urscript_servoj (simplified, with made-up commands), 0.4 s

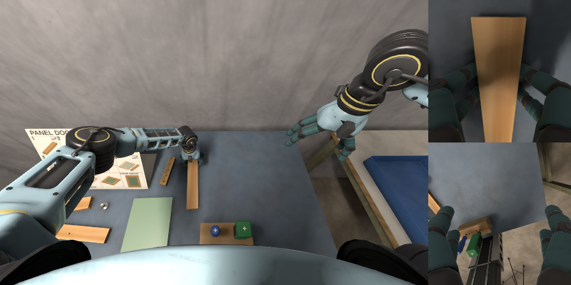R joints 112 77 -96 130 -77 98 -16, 357 -273 381, 0 0 -100, -35 -94 0, 112, tips 19 -66 131, 19 66 131, -19 66 131, -19 -66 131. L joints 69 17 -113 63 -97 55 -33, 492 106 15, 0 0 -100, 7 -100 0, 43, tips 19 28 130, 19 -31 131, -19 -31 131, -19 28 131. Torso joints 832. Base. Head 0 55. Camera 126 -1 721, 57 0 -82, 0 -100 0
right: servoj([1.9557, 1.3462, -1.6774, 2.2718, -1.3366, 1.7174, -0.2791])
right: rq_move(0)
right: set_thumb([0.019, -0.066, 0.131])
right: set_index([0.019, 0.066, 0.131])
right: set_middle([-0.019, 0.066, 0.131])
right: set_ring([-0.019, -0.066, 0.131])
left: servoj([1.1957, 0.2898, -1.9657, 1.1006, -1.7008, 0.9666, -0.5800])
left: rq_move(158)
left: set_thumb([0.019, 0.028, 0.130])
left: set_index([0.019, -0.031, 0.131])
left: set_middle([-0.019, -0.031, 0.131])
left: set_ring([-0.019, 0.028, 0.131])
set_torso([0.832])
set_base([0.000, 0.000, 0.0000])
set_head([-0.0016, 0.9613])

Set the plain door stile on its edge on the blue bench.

right: servoj([1.9338, 1.2357, -1.6190, 2.1950, -1.2147, 1.5563, -0.3206])
right: rq_move(68)
right: set_thumb([0.019, -0.047, 0.131])
right: set_index([0.019, 0.048, 0.132])
right: set_middle([-0.019, 0.048, 0.132])
right: set_ring([-0.019, -0.048, 0.132])
left: servoj([1.3561, 0.3575, -1.9647, 1.3066, -1.6600, 1.0647, -0.4917])
left: rq_move(192)
left: set_thumb([0.019, 0.000, 0.119])
left: set_index([0.019, 0.013, 0.110])
left: set_middle([-0.019, 0.014, 0.110])
left: set_ring([-0.019, -0.015, 0.109])
set_base([0.000, 0.000, -0.0001])
set_head([0.0011, 0.9613])
